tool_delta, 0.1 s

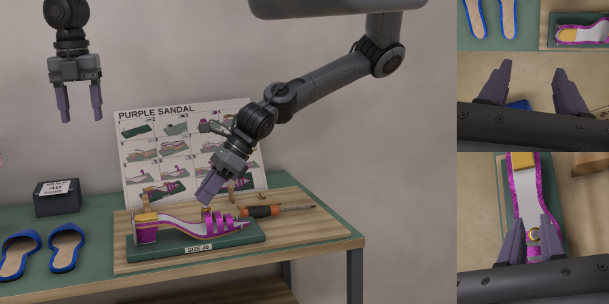R -83 383 1078, -63 77 -15, -22 0 98, 22. L -316 169 1022, 0 100 1, 100 0 4, 56. Base. Camera 504, -2 25 97, 100 7 0

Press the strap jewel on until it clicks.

R496500504500500500478 L500500500500500500500 B500500500
